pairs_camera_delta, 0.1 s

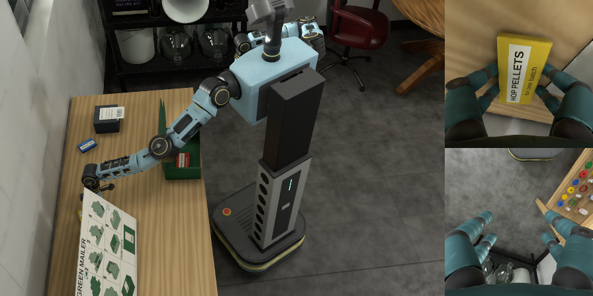R 91 -337 2208, 0 64 77, -82 44 -36, 71, tips 19 -44 131, 19 43 131, -19 43 131, -19 -43 131. L -532 257 1853, -17 70 69, 51 66 -55, 53, tips 18 36 131, 19 -33 131, -19 -37 131, -19 33 131. Base. Camera 2395, 1 -64 -77

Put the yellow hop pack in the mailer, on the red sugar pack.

R: position x=+1 y=-5 z=-1 rotation rx=+0.2 ry=+2.4 rz=+2.9 grip=+1 thumb thumb_x=+0 thumb_y=+0 thumb_z=+0 index index_x=+0 index_y=+0 index_z=+0 middle middle_x=+0 middle_y=+0 middle_z=+0 ring ring_x=+0 ring_y=+0 ring_z=+0 | L: position x=+0 y=-3 z=-4 grip=-15 thumb thumb_x=+0 thumb_y=-8 thumb_z=-1 index index_x=+0 index_y=+11 index_z=-2 middle middle_x=+0 middle_y=+14 middle_z=-2 ring ring_x=+0 ring_y=-10 ring_z=-2 | base forward=+0 left=+0 turn_left=+0.0
